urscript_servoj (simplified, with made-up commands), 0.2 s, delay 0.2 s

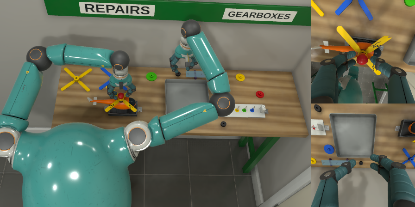R joints 150 109 -93 102 110 -110 -64, 424 -441 201, 0 0 -100, 0 100 0, 33, tips 0 -26 145, 12 25 146, -12 25 146. L joints 143 16 -73 86 -71 92 12, 349 -176 123, 0 0 -100, 1 -100 0, 34, tips 0 26 146, 12 -25 146, -12 -25 147. Torso joints 323. Base. Camera -440 -170 1342, 51 -10 -85, -9 -99 7
right: servoj([2.6216, 1.9040, -1.6289, 1.7779, 1.9148, -1.9266, -1.1178])
right: rq_move(188)
right: set_thumb([0.000, -0.026, 0.145])
right: set_index([0.012, 0.025, 0.146])
right: set_middle([-0.012, 0.025, 0.146])
left: servoj([2.4904, 0.2808, -1.2807, 1.4987, -1.2375, 1.6015, 0.2155])
left: rq_move(186)
left: set_thumb([0.000, 0.026, 0.146])
left: set_index([0.012, -0.025, 0.146])
left: set_middle([-0.012, -0.025, 0.147])
set_torso([0.323])
set_base([0.000, 0.000, 0.0000])

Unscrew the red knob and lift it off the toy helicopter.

right: servoj([2.6200, 1.9040, -1.6305, 1.7781, 1.9145, -1.9243, -1.1185])
right: rq_move(187)
left: servoj([2.4367, 0.2614, -1.2143, 1.5069, -1.3001, 1.6606, -0.6701])
left: set_middle([-0.012, -0.026, 0.147])
set_base([0.000, 0.000, 0.0001])
